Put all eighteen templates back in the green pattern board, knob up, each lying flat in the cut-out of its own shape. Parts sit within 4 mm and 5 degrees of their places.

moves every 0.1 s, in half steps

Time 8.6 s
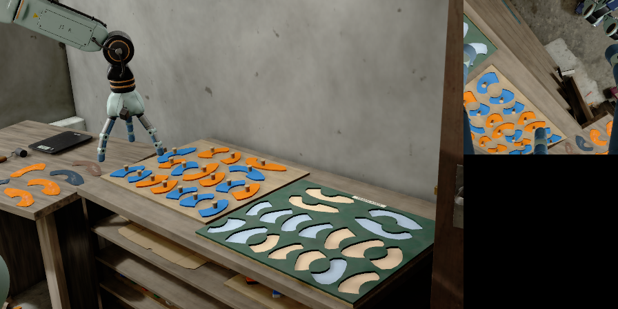C520 R428626623500600500407500538142t500418647i571541647m429541647e350530604

hold
R500502500
Re506488501
R498502499e510476502
Re514468502
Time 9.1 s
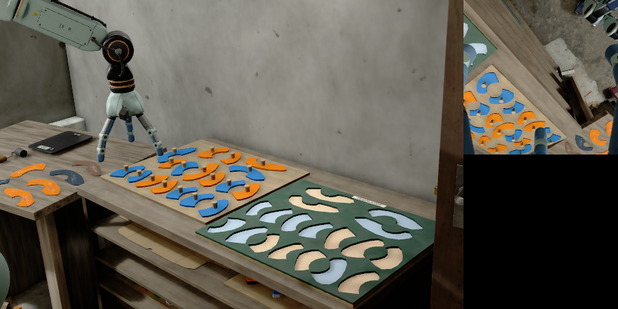C520 R428626622500600500407500538142t500418647i571541647m429541647e351527604

Re518468503
R502500501e516470503
Re513476501
R500500500
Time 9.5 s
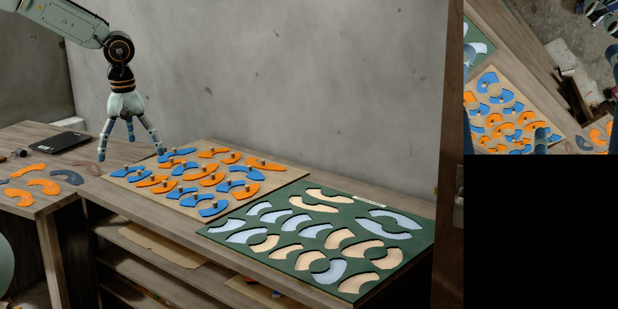C520 R428626623499600500407499538142t500418647i571541647m429541647e355521605

hold
R497500497
hold
hold
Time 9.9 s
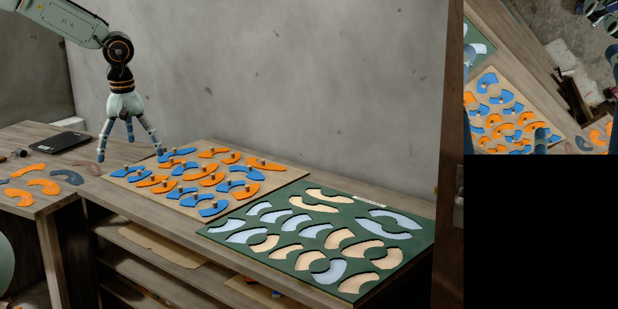C520 R428626622500600500407500538142t500418647i571541647m429541647e354521605

hold
R486508513t500509500i492495500m508495500
R469520526500502500500t500512500i490494500m510494500
R451530542500504500500t500511500i491495500m509495500
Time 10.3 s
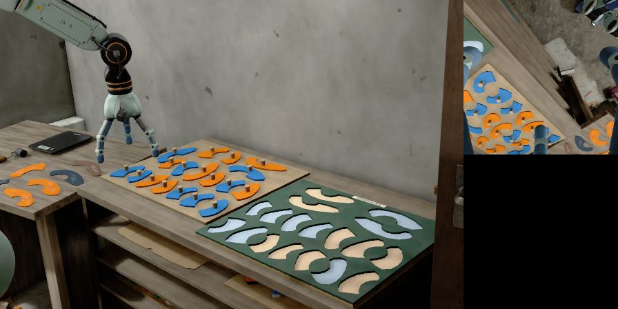C520 R425628625500600500408500538131t500426647i564537647m436537647e353520606

R438536554500506500500t500508499i491495499m509495499
R430542561500508500500t500506500i491495500m509495500
R427544562502508501500t500505500i491495500m509495500
R426546564502506501500t500506500i490494500m510494500
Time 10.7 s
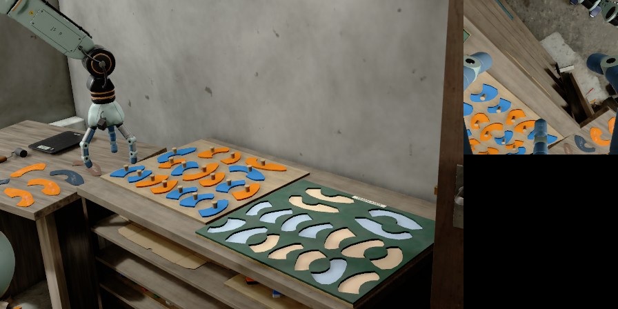C520 R410637638500600500410500543109t500435647i553531647m447531647e349520609

R426546564502506501500t500507500i490494500m510494500
R427546562502508501500t500508500i490494500m510494500
R428546560502508501500t500508500i490494500m510494500
R427546562502508501500t500508500i490494500m510494500
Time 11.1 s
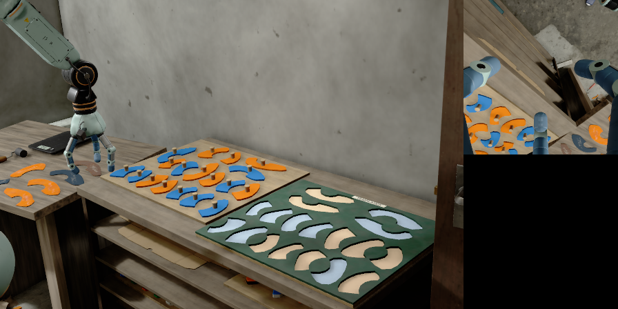C520 R394647651500600500412500548084t500445647i541524647m459524647e347521616

R426548564502508501500t500508500i489494500m511494500
R429548563502506501500t500508500i489494500m511494500
R430548561502506501500t500511500i489494500m511494500
R430548561502508501500t500512500i489494500m511494500
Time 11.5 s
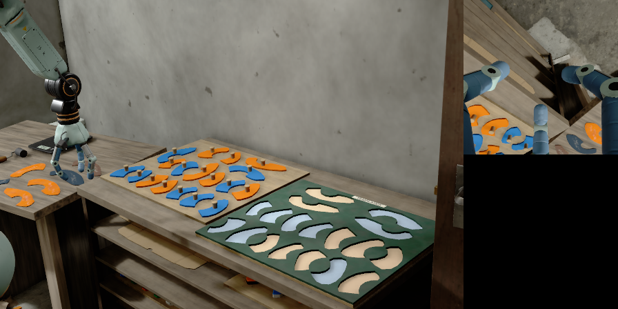C520 R378658665500600500415501552058t500455647i529516647m471516647e346524626

R427550562502508501500t500512500i490494500m510494500
R427552562502508501500t500512500i495497500m505497500
R431552559501508503500t500513500i496498500m504498500
R435554559501506503500
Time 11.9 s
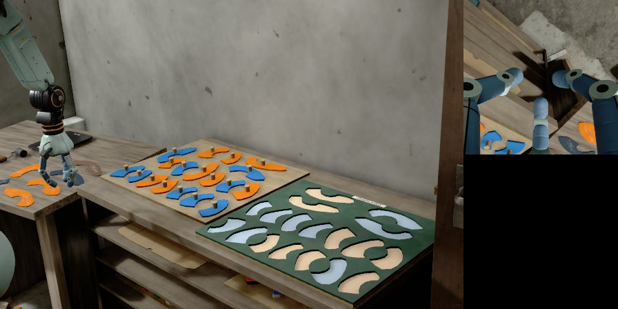C520 R363669678500600499418501557034t500471647i520512647m480512647e344531639

R439552556502506501500t500503499i494496498m506496498
R450544544t500504500i499499500m501499500
R466532529502502501500t500504499i496498498m504498498
R483518514t500503500i502501500m498501500
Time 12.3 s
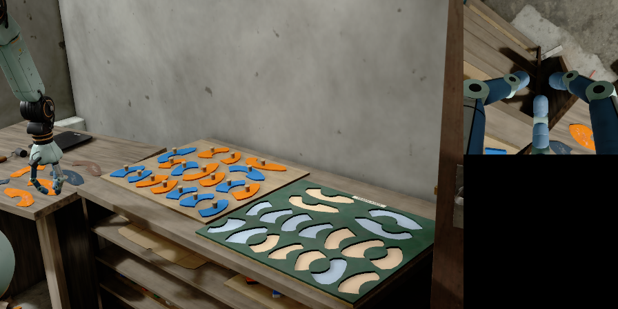C520 R352678687500600500420501560024t500478646i517509646m483509646e341538650

R496506505
hold
hold
hold
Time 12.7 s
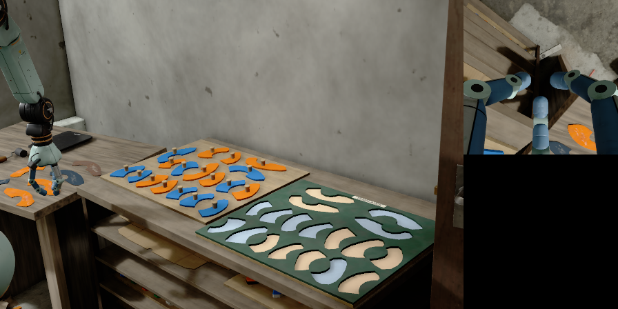C520 R351679688500600500420500560026t500479646i518510646m482510646e341539651

B506499494
B518497484
B530494473
B542491464
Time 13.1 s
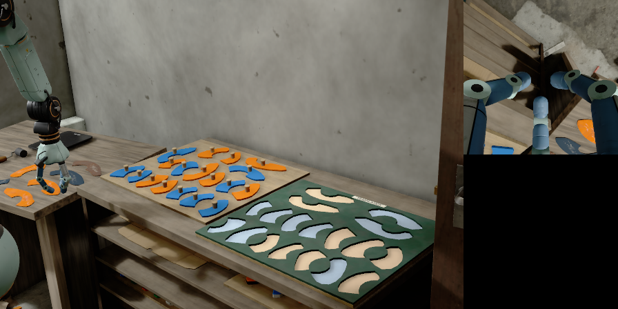C520 R359679692500600501423500564026t500479646i518510646m482510646e347539656

B551489455
B557487449
B561486444
B561486445
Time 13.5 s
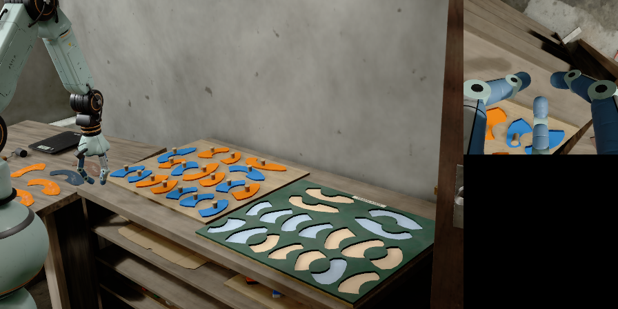C520 R388679705500600500433500574026t500479646i518510646m482510646e371539671

B561487445
B558487448
B550489454
B542491462
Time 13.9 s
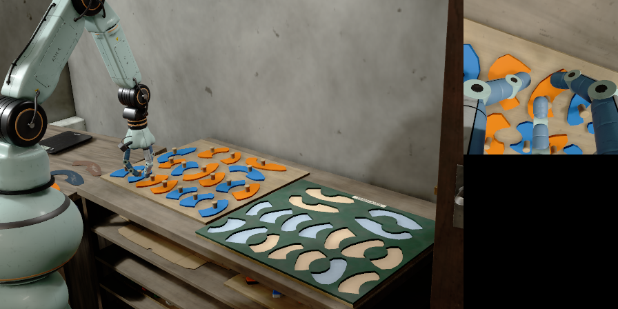C520 R421679714500600500446500584026t500479646i518510646m482510646e398539683

B531493471
B520496482
B508499493
hold
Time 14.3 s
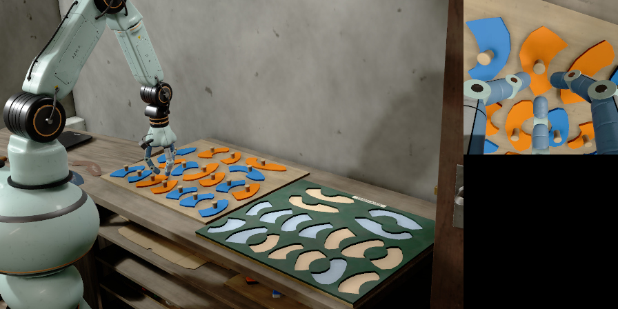C520 R434679716500600500451500587026t500479646i518510646m482510646e409539686

hold
R497508492 B501500500
R499518487
R500522489
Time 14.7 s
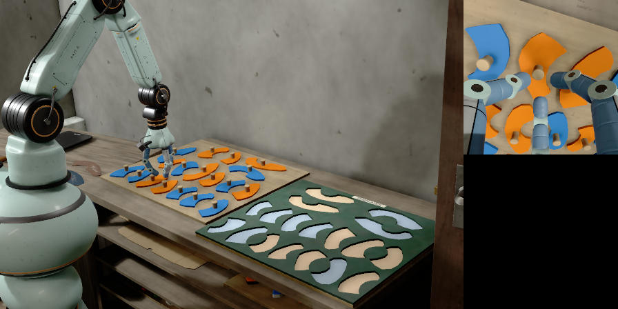C520 R433681714500600500451500587026t500479646i518510646m482510646e410539686

R498522495
R496524498
R500524500t500504500i496498500m504498500
R502520501
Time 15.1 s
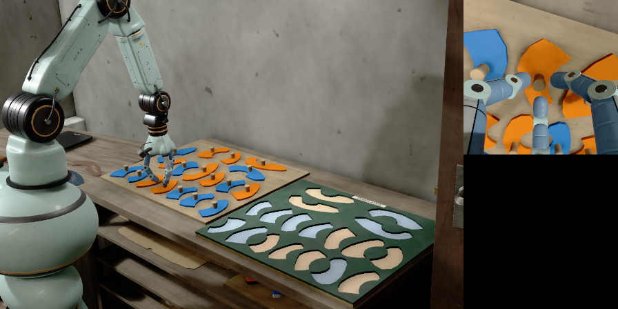C520 R433685714500600500451500587026t500479646i518510646m482510646e412543689

R502512501t500504500
R500506500t500504500i496498500m504498500
Rt500504500i496498500m504498500
Rt500504500i496498500m504498500
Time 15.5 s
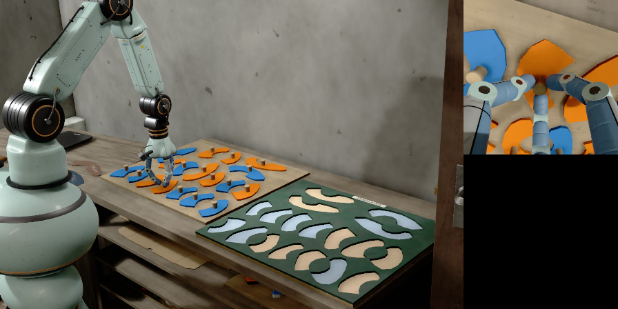C520 R433688714500600500451500587016t500484646i514508646m486508646e413544690

Rt500499500i496498500m499500500
Rt500503498i497498498m503498498
Rt500507496i492495495m509494495
R500498500t500509496m511494494
R500478500i492495496m510494495
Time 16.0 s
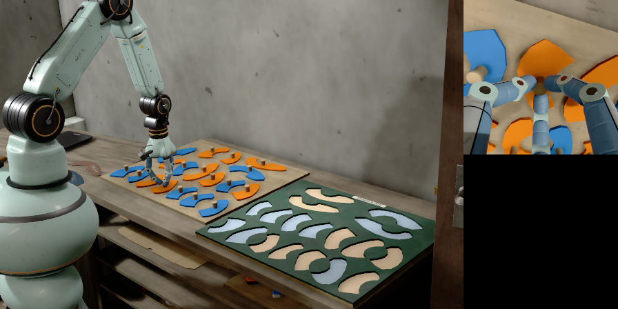C520 R433687714500600500451500587012t500486646i511506646m488507646e413544690

R505458493500502500500t500507497
R524450469500508500500
R547454442500518500500
R564470423499536502500
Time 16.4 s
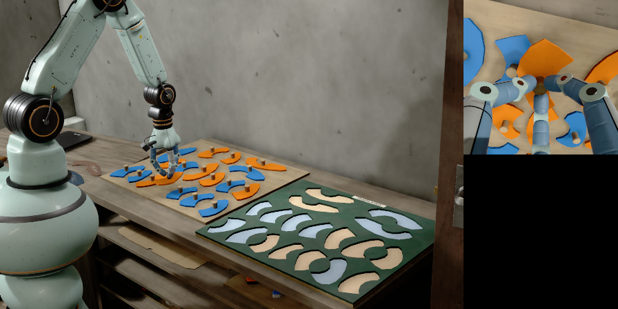C520 R440677705500600501460499592012t500486646i511506646m488507646e412537681

R569488416499552502500t500507497i491495495
R571498417498560499500t500509496i490495494m511493494
R571500415498566499500t500510496i488494493m512492493
R571500411498570499500m513491493
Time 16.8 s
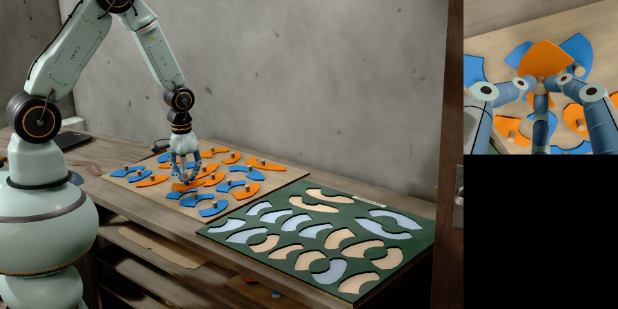C520 R456676687499600501506499600011t500486646i511506646m488507646e419537670

R570500413498570499500t500510495
R570502415498570499500i489493493
R571502417498568499500m513492492
R572500414498570499500
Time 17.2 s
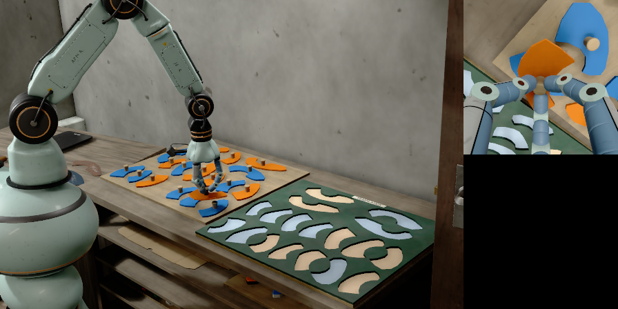C520 R471677668499600500555500583011t500486646i511506646m488507646e427539660

R570500413498570499500
R570500413498570499500t500509496i490494494m511492493
R570500415498568499500t500510495i488494493m512491492
R569500416499568497500
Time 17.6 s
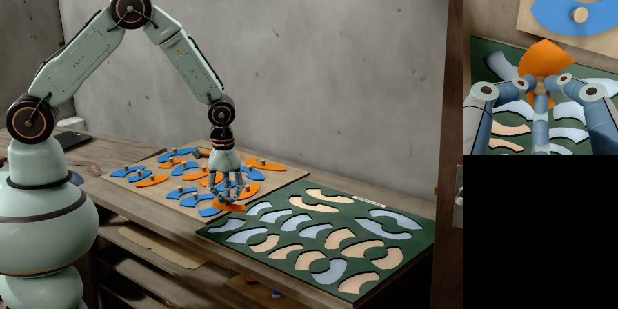C520 R487677649499600500590501544011t500486646i511506646m488507646e435544649

R570500415499570497500t500509496i491495495m511493494
R570502415498568499500t500510495i490494494m512492493
R572500414498568499500i489493493m513492492
R571500415498568499500
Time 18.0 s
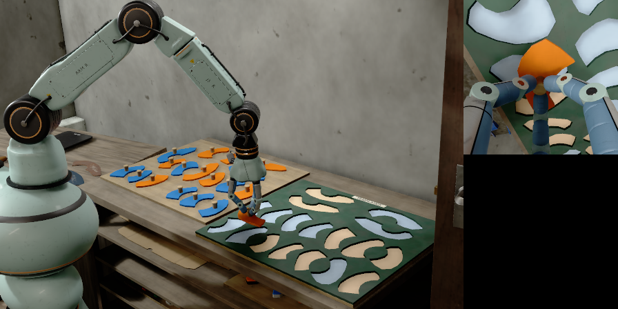C520 R502677631499600500600501493011t500486646i511506646m488507646e441551638

R570500415499570497500
R569502416499570497500
R570500415498568499500
R570500413498568499500
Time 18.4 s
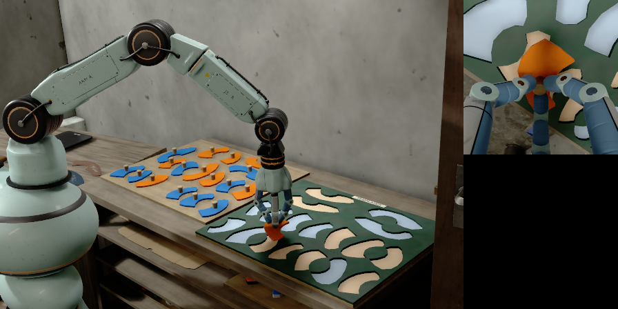C520 R517677612499600500583501444011t500486646i511506646m488507646e448562628

R569502416499568497500
R569504416499560497500
R564504423499546497500
R547512442499530497500
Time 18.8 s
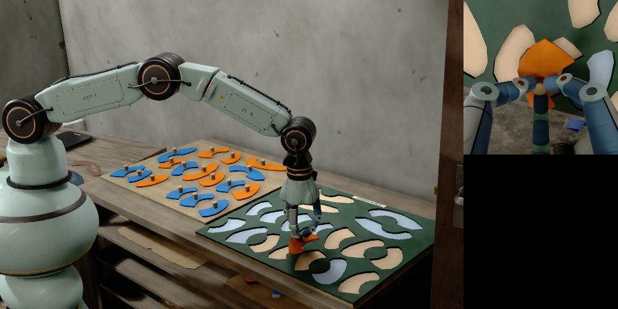C520 R532678595499600500554500416011t500486646i511506646m488507646e454581617

R530520467499514497500
R513514484i489494494m512491493
R504504495500502500500t500509496i491496495m510492494
R502500501t500507496i493497496m508493495
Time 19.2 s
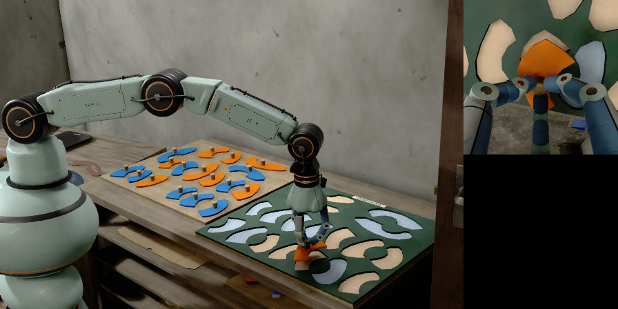C520 R534680592499600500550500413011t500486646i511506646m488507646e455590614

hold
Rt500507497i493496496
R503502503499498502500
R504506506500498504500
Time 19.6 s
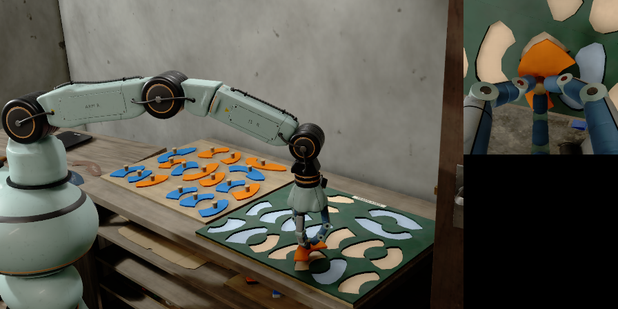C520 R534680592498600500550501414012t500486646i511506646m488507646e456591615

R502518505500498504500
R502530501
R500530500
R500524500
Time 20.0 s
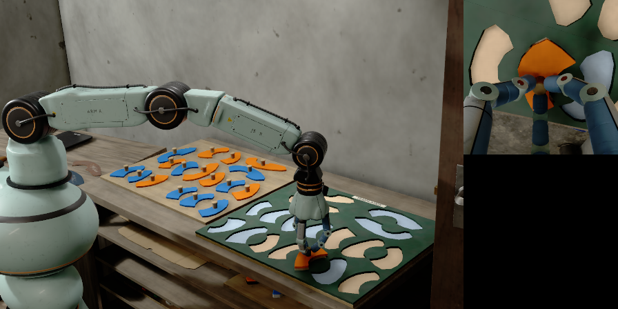C520 R535686593497600500551502414012t500486646i511506646m488507646e457598615

R500516500
R500512500
R500508500t500508496i493495496m510493494
Rt499509495i492495496m512492493
Rt499510495i491494495m513492492
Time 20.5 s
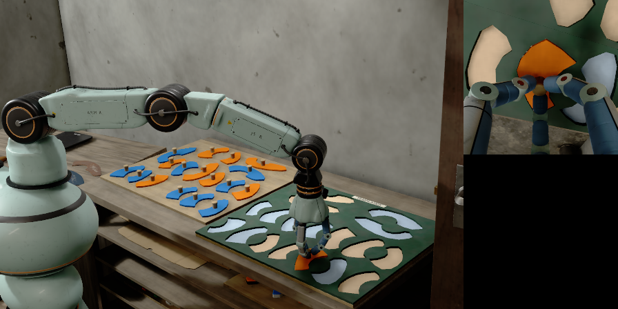C520 R535687593497600500551501414011t500486646i510506645m487507646e457599614

Rt499511495i490494495
hold
R500500500
R500492500t499510495
R500488500
R500484500t499507497i494496497m509493495
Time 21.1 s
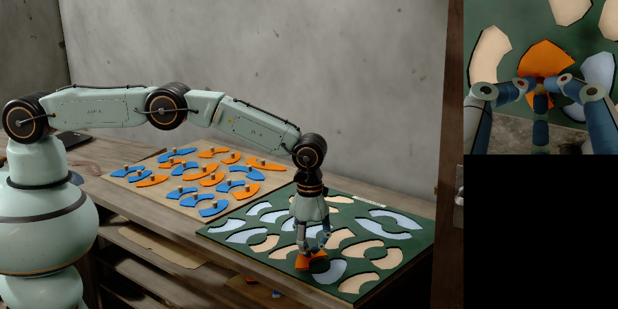C520 R535686593497600500551501414011t500486646i511506646m488507646e457598615

Rt499507497
Rt499507497
hold
hold
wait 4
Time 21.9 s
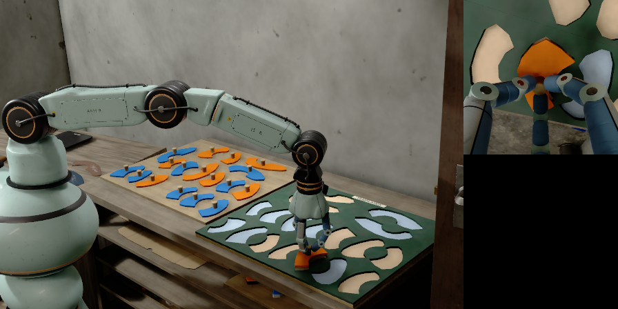C520 R535685593497600500551501414012t500486646i511506646m488507646e456597615

R499504497
R499510497501498498500
R498512499
R500510500
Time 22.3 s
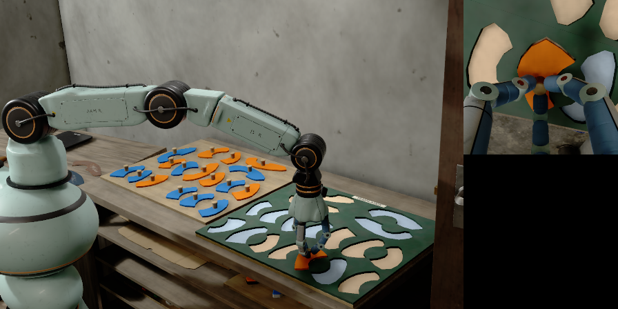C520 R534687592498600500552501414012t500486646i511506646m488507646e456597614

R500508500
R500508500
hold
R500502500
Rt499508496i493495496m510494495
hold
Rt499506497i495496497m507495496
Rt500502499i498499499m502498499
Rt500499500i501501500m499500500
Rt500497500i503502500m497501500
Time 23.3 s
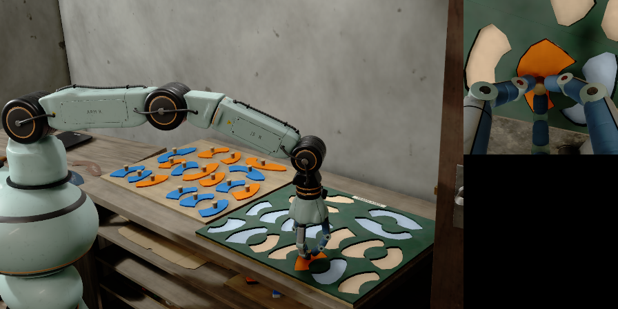C520 R535688592498600500552501414013t500485646i512507646m487507646e457598614

hold
hold
R500496500t500496500i504502500m497502500
R500480500i504502500
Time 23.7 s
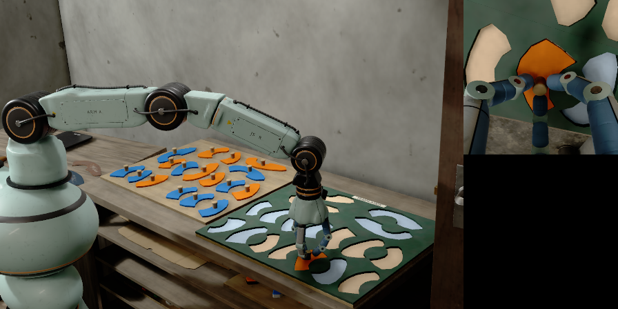C520 R535688592498600500552501414019t500482646i515508646m484508646e456598614

R498460506m497502500
R480450526500502500500
R460454552500504500500
R443468571500506500500
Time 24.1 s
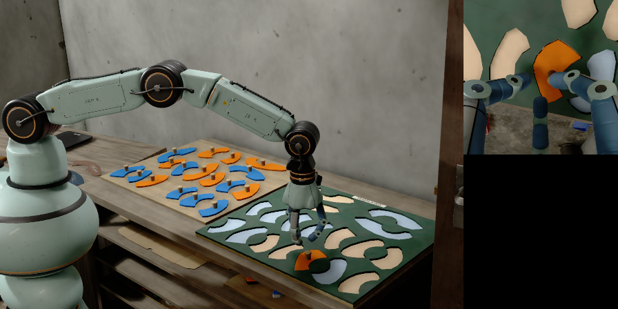C520 R532680596498600500551501414026t500479646i518510646m482510646e454582618

R435486579500508500500
R434496582500512500500
R434498582499512502500
R433498584499512502500
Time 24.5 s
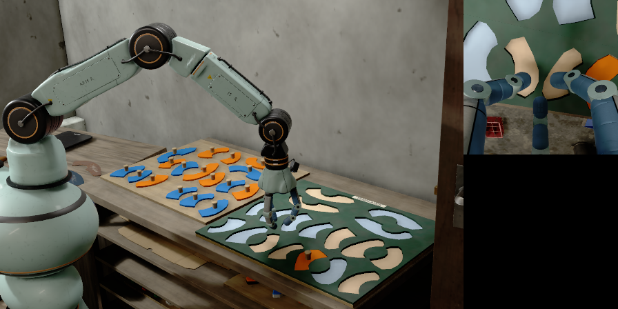C520 R516677616499600499544500410026t500479646i518510646m481510646e448562629

R434500582500512500500
R433500584502512501500
R434500582502512501500
R433500584502512501500
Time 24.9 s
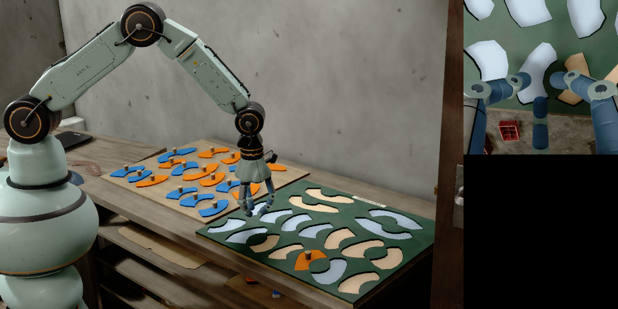C520 R501677634499600500535500406026t500479646i518510646m481510646e442552639

R433500584500512500500
R436498583500512500500
R436500583502512501500
R434500582502512501500
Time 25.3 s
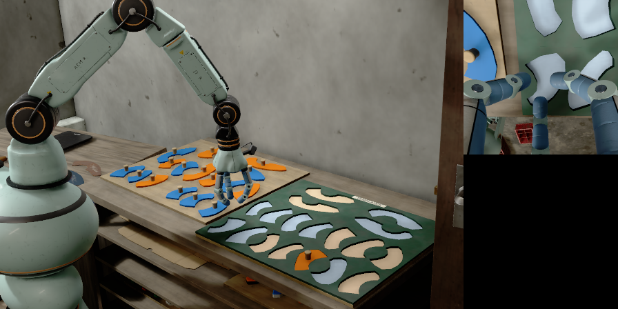C520 R487677652500600500526500404026t500479646i518510646m481510646e435544649

R435500581502512501500
R435500581500512500500
R434500582500514500500
R436498583502512501500
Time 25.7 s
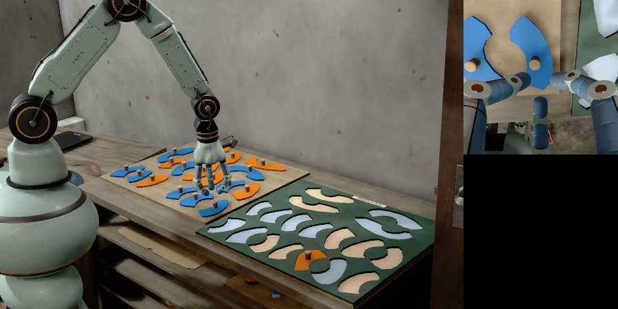C520 R472677670500600499517499401026t500479646i518510646m481510646e428540659

R434500582502512501500
R434500582502512501500
R433500584502512501500
R436502581503512499500
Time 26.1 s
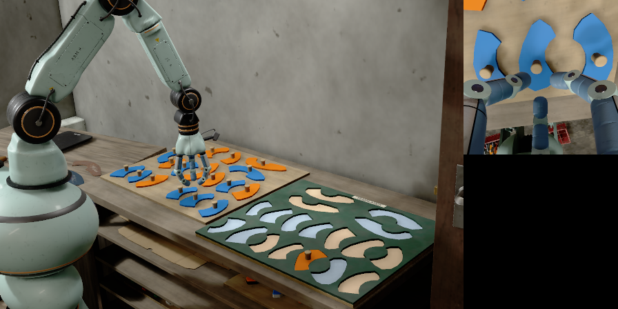C520 R458677688501600500508500400026t500479646i518510646m481510646e421537670

R441506575500510500500
R452510560500508500500
R467514540502504501500
R482510521
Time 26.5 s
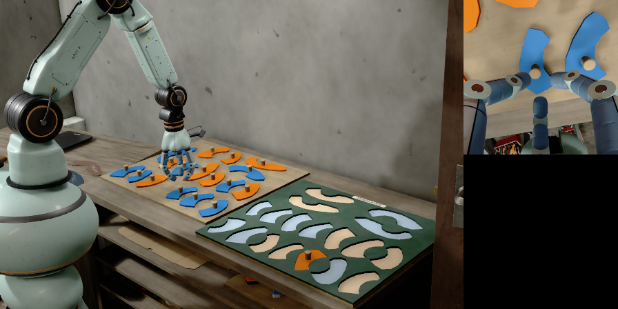C520 R447679701501600500502500400026t500479646i518510646m481510646e416538678

hold
hold
hold
R503524499
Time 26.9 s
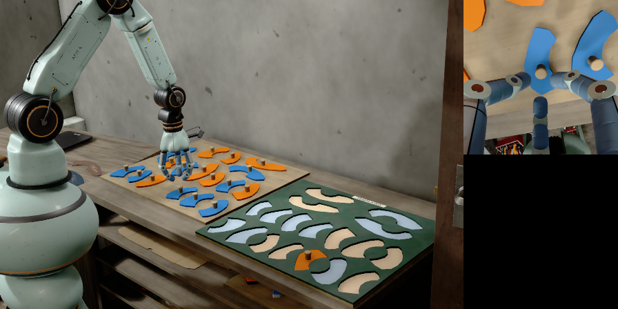C520 R447679702501600500502500400026t500479646i518510646m481510646e416538678

R503546497t500504500i497498500m504498500
R501544498499498502500
R500528500t500504500i497498500
R500514500t500504500i496498500m504498500
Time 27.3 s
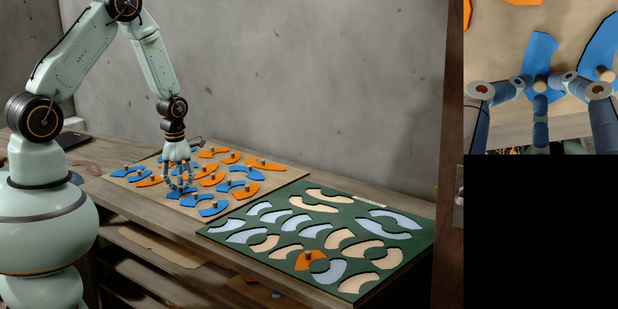C520 R447687702500600500503500400019t500483646i515509646m485509646e421544682

Rt500504500m504498500
Rt500504500i496498500m504498500
Rt500501500i499500500m501500500
Rt500504498i494497497m506497497
Rt500508496i490494494m511494494
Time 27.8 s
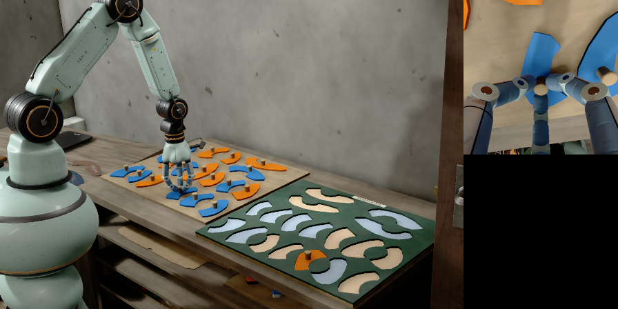C520 R447688702500600500503500400013t500486646i513507646m487507647e421545682

R500498500t500510495i487492492m514492492
R501478498m513492492
R507458494i488493493
R530450476m512493493
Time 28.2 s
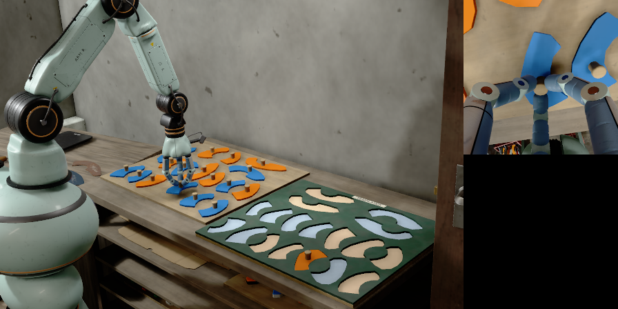C520 R448682701500600500503500400011t500486646i512507646m488507646e419541680

R558454456
R577470442
R585488434
R588498433500500500500
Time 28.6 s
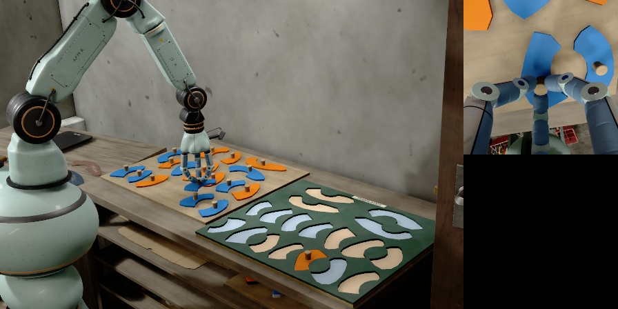C520 R465677688500600500503500400011t500486646i512507646m488507646e423539670

R588500433
R589500432
R587502431
R589502432
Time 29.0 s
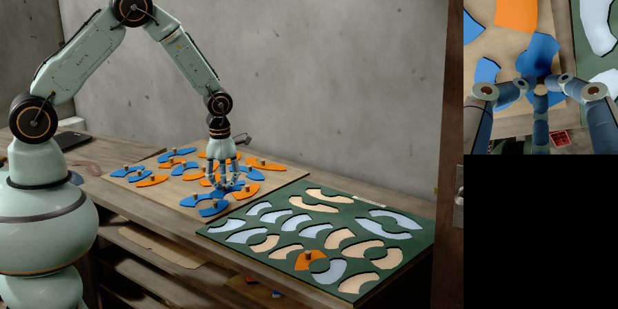C520 R484677673499600501503501400011t500486646i512507646m488507646e432544661

R588500433
R589500432
R589500432
R588500433
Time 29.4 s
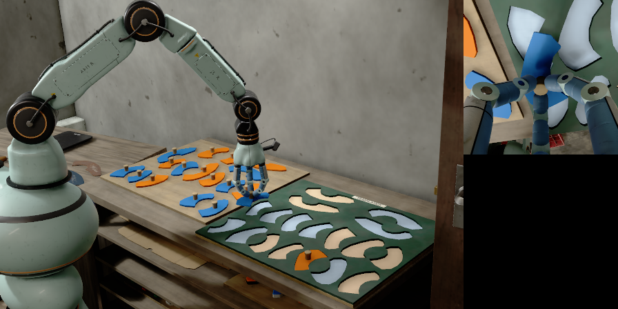C520 R504677658499600501503501400011t500486646i512507646m488507646e441552652

R585500434
R585502434
R586502433
R588500433
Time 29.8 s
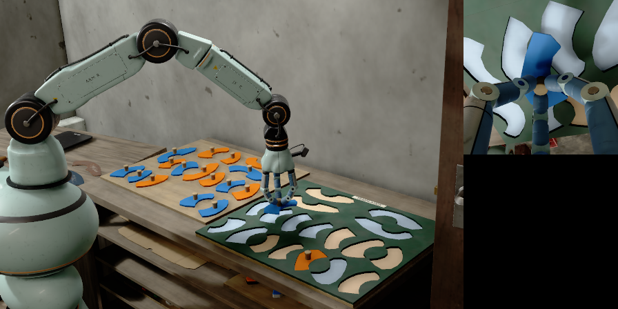C520 R523677644499600501503501400011t500486646i512507646m488507646e450564644

R589502432
R585508434
R580516441
R557526459499498497500
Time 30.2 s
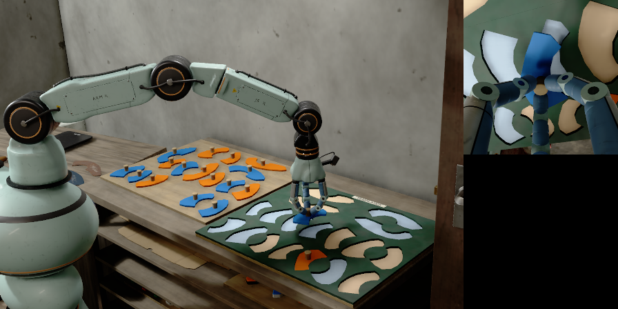C520 R540679630499600501503501400011t500486646i512506646m488507646e458586635

R532532477t500510495i488494494m511492493
R514522493
hold
R500500500
